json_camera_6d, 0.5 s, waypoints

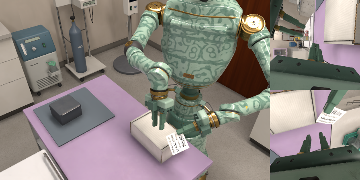R 92 138 969, 1 93 36, 66 26 -71, 27. L 180 171 984, -92 38 8, 35 70 63, 0. Base. Camera 911, -1 -78 -62
{"right": {"position": [0.092, 0.138, 0.969], "rotation": [0.754, -0.242, 0.611, 0.657, 0.260, -0.708], "gripper": 0.027}, "left": {"position": [0.180, 0.171, 0.984], "rotation": [-0.183, -0.608, 0.772, 0.345, 0.696, 0.630], "gripper": 0.000}, "base": [0.000, 0.000, 0.000]}

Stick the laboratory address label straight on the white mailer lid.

{"right": {"position": [0.075, 0.100, 1.007], "rotation": [0.795, -0.362, 0.488, 0.607, 0.481, -0.633], "gripper": 0.034}, "left": {"position": [0.140, 0.132, 1.044], "rotation": [-0.392, -0.565, 0.726, 0.339, 0.645, 0.685], "gripper": 0.000}, "base": [0.000, 0.000, 0.000]}
